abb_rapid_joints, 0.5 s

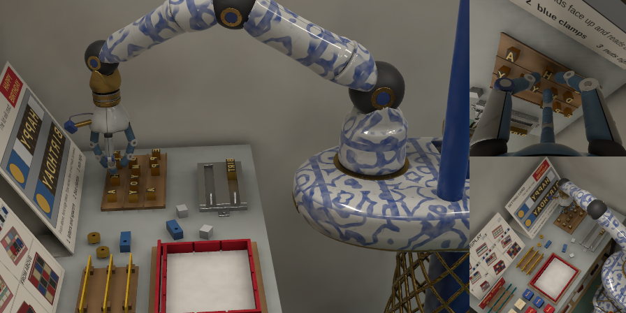R joints 0 52 -22 73 20 60 67, 616 -126 62, -1 0 -100, -3 -100 0, 27, tips 0 -21 147, 18 11 147, -19 11 147. Torso joints 527. Base. Camera 454 1406 851, -6 -89 -46, -100 8 -2
MoveAbsJ [-0.1,51.7,-22.4,73.0,20.3,59.7,66.8], vmax, fine, tool0;
g_MoveTo 26.9;
Set_thumb [0.0,-21.5,146.8];
Set_index [18.5,10.8,146.8];
Set_middle [-18.6,10.6,146.7];
Set_torso [527.1];
Set_base [0.0,0.0,0.0];

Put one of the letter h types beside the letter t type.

MoveAbsJ [0.1,52.2,-22.1,73.1,20.5,58.6,66.3], vmax, fine, tool0;
g_MoveTo 26.8;
Set_thumb [0.0,-21.5,146.9];
Set_index [18.7,11.1,146.9];
Set_middle [-18.5,11.2,147.1];
